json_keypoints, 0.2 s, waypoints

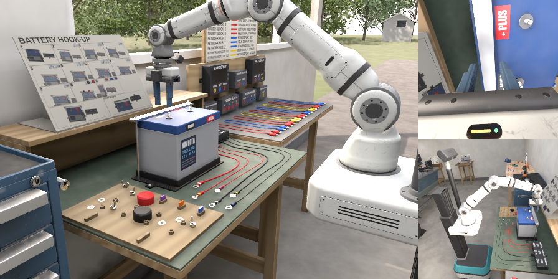R 728 46 243, 0 1 -100, -100 -1 0, 40. Base. Camera -48 1008 487, 50 -82 -30, -85 -52 1
{"arm": {"points": [728.1, 45.1, 362.9, 758.4, 46.1, 243.0, 698.0, 45.7, 242.9]}, "base": [0.0, 0.0, 0.000]}

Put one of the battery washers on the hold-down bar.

{"arm": {"points": [725.6, 86.7, 397.9, 751.7, 88.9, 278.0, 700.5, 84.3, 277.8]}, "base": [0.1, 0.0, 0.000]}
